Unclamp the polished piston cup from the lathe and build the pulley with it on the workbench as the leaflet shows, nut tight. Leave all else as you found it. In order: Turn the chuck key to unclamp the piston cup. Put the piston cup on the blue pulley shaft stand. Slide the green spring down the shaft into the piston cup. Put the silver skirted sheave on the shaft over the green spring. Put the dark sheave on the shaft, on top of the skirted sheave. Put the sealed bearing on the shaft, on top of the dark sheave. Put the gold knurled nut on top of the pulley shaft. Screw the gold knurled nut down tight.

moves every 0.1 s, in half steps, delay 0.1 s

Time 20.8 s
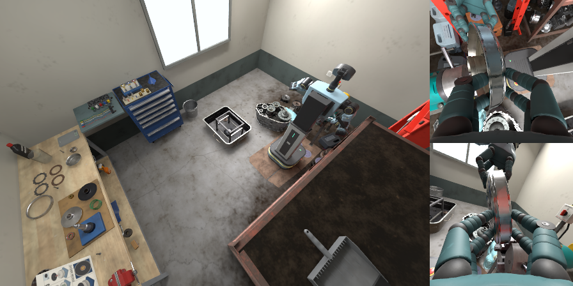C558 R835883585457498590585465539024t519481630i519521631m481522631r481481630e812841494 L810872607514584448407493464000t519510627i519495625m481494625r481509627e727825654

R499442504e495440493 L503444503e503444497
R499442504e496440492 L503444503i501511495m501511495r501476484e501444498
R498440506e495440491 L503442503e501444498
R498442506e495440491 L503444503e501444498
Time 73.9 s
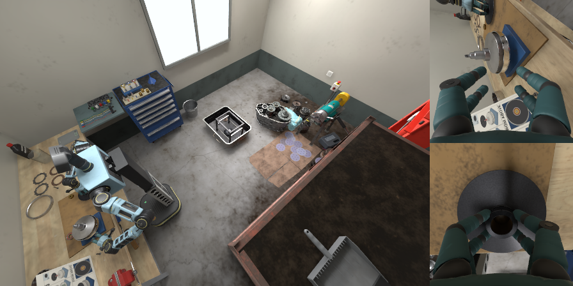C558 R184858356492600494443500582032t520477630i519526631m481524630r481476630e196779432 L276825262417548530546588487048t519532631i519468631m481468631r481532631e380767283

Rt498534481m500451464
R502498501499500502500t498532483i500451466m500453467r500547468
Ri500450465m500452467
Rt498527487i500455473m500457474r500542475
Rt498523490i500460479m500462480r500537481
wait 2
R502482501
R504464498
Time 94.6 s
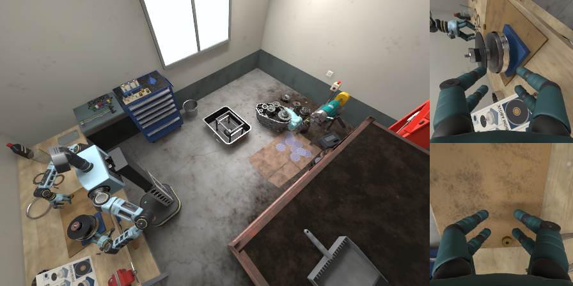C558 R167839327504599489422496437041t519471631i519529631m481528631r481472631e182768406 L276825262417548530546588487048t519532631i519468631m481468631r481532631e380767284

R404574587514472508500
R411568582514474508500
R420560574512478507500
R438546558509482505500
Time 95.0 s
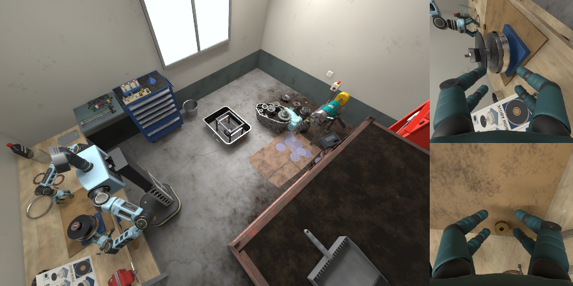C558 R153850340502600497432499427042t519471631i519529631m481528631r481472631e183770408 L276825262417548530546588487048t519532631i519468631m481468631r481532631e380767284

R455534543506488505500e499502494
R474520526505492504500
hold
hold
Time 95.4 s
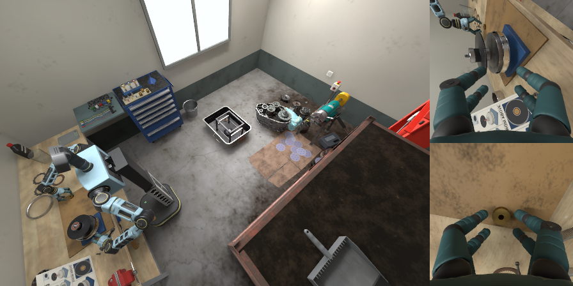C558 R147854346500600500436500423042t519471631i519529631m481528631r481472631e182770407 L276825262417548530546588487048t519532631i519468631m481468631r481532631e380767284

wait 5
R500500500
hold
hold
hold
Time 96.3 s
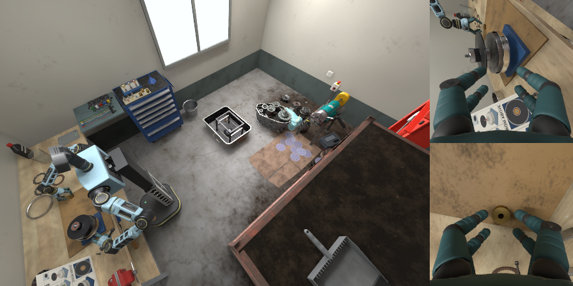C558 R146854346500600500437500423042t519471631i519529631m481528631r481472631e182770407 L276825262417548530546588487048t519532631i519468631m481468631r481532631e380767284

R502512501
R503526503
R503536503
R502538504t500506500i500495500m500495500r500506500
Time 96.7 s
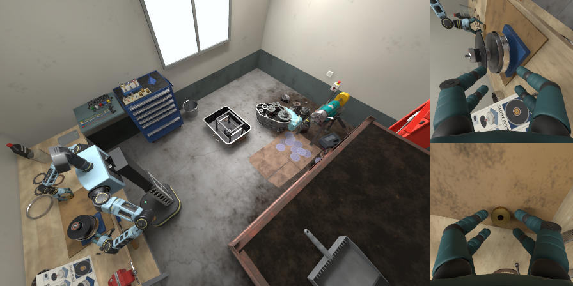C558 R147857345500600500437500423042t519471631i519529631m481528631r481472631e183771405 L276825262417548530546588487048t519532631i519468631m481468631r481532631e380767284

R500534503t500512500i500489500m500489500r500512500
R502528501t500512500i500489500m500489500
R502518501t500505500i500489500m500490500r500507500
Rt500499500i500496500m500496500r500499500
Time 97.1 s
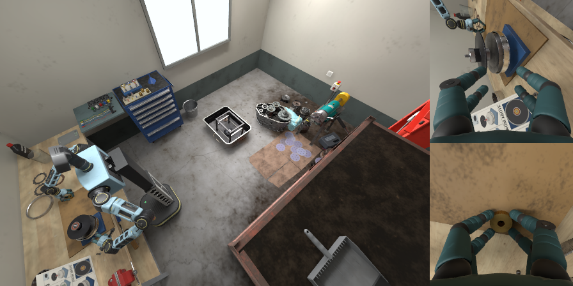C558 R147862346500600500437500423021t519482631i519519631m481519631r481481631e184773404 L276825262417548530546588487048t519532631i519468631m481468631r481532631e380767284

R502506501t500504498i500496498m500494498r500506498
Rt500514495i500484493m500483493r500520492
Rt500522490i500473486m500472485r500532484
Rt500522490i500470484m500469483r500533482
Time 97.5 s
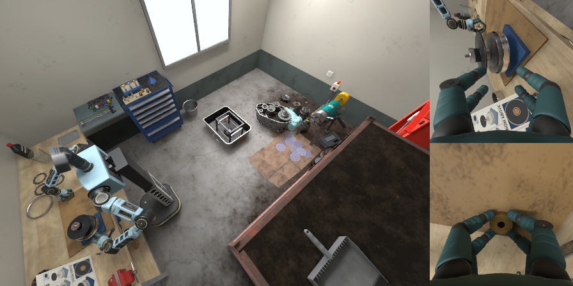C558 R147863346500600500437500423015t519485630i519517630m481516630r481484630e184774403 L276825262417548530546588487048t519532631i519468631m481468631r481532631e380767284

Ri500469483
hold
Rm500469483
Rt499518492
R500498503
R502482501
R506462499
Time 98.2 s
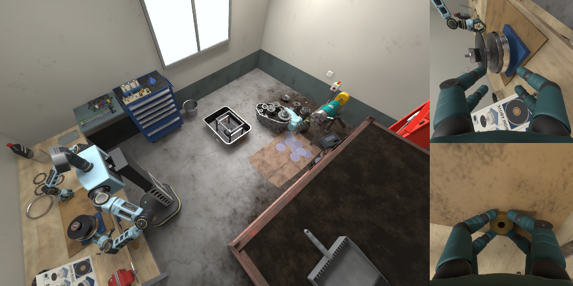C558 R147863346500600500437500423013t520486629i519516630m481516630r481484630e184774404 L276825262417548530546588487048t519532631i519468631m481468631r481532631e380767284

R518442487500496500500
R537432473500490500500
R562422452498484499500
R583418436500478500500
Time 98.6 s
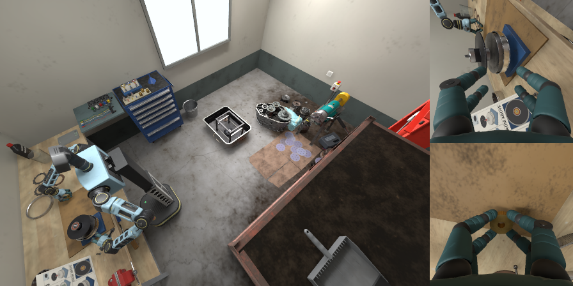C558 R151853342500600500440500420013t520486629i519516630m481516630r481484630e183770406 L276825262417548530546588487048t519532631i519468631m481468631r481532631e380767284

R596416426500476500500e489476481
R602416421500474500500e490476468
R604416419501472498500
R607416419501472498500
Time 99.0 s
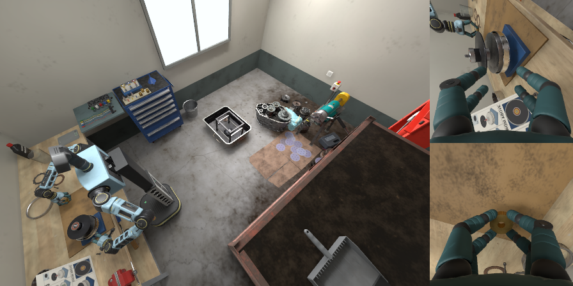C558 R166840330499600500451499413013t520486629i519516630m481516630r481484630e181767403 L276825262417548530546588487048t519532631i519468631m481468631r481532631e380767284

R607416419501472498500
R607414419498472499500
R607414419498472499500
R604416419500472500500e505476414
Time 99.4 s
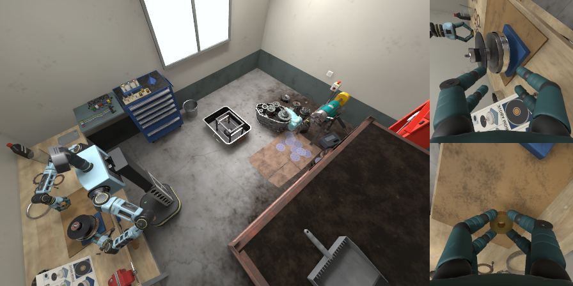C558 R182827316500600500465500406013t520486629i519516630m481516630r481484630e180765393 L276825262417548530546588487048t519532631i519468631m481468631r481532631e380767284

R604416419500472500500
R605416420500472500500
R605418420500472500500
R607422419500470500500
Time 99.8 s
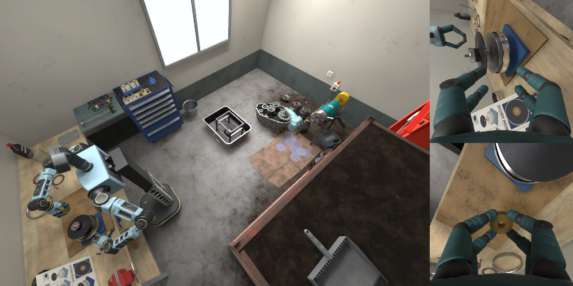C558 R198814303499600500479500402013t520486629i519516630m481516630r481484630e182761378 L276825262417548530546588487048t519532631i519468631m481468631r481532631e380767284

R609436416498464499500t498517492i501469483m501470483r501531482
R613454414498452499500i501469483m501470483r501531482
R609476419498432499500i501470483m501470483r501531482e560480397
R599492425500410500500i501470483m501470483r501531482e562482411
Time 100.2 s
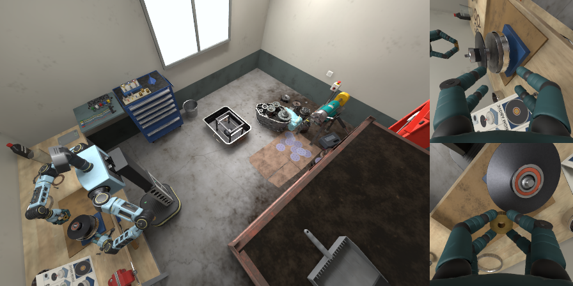C558 R215806289500600500504500400013t520486629i519516630m481516630r481484630e190757361 L276825261417548530546588487048t519532631i519468631m481468631r481532631e380767284

R579500440500388500500i501470483m501469483r501531482e554484430
R560504458498372499500i501470483m501469483r501531482e542490451
R534502476498368499500i501470483m501469483r501531482e524490473
R518500491498370499500i502470483m502469482r502531482e513490484
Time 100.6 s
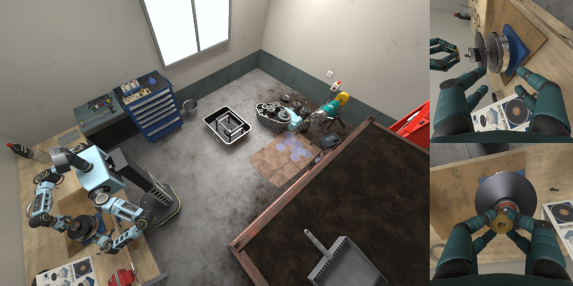C558 R226807281500600500562500422013t519486629i519516630m481516630r481484630e197755352 L276825261417548530546588487048t519532631i519468631m481468631r481532631e380766284

R506500499500372500500i502470483m502469482r502531482e505490494
R500500503500374500500i502470483m502469482r502531482
R500498503500374500500i502470483m502469482r502531482
R500498503500376500500i502470483m502469482r502531482
